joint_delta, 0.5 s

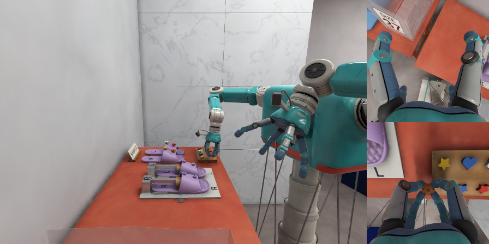R joints 66 74 -81 131 -111 70 43, 357 -279 59, 12 1 -99, -84 -53 -11, 21, tips 0 -17 123, 17 0 123, 0 18 122, -17 0 123. L joints 81 86 -59 134 -104 81 40, 441 300 291, 57 3 -82, 72 -51 48, 126, tips 0 83 117, 83 0 117, 0 -83 117, -83 0 117. Torso joints 440. Base. Camera 733 677 468, -22 -95 -22, -97 22 0

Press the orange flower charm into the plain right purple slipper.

R554345524445414528618485t500515492i478500488m500478488r522500488 L502501501499503501498500t500500500i499500500m500500500r500500500 T498 B500500500
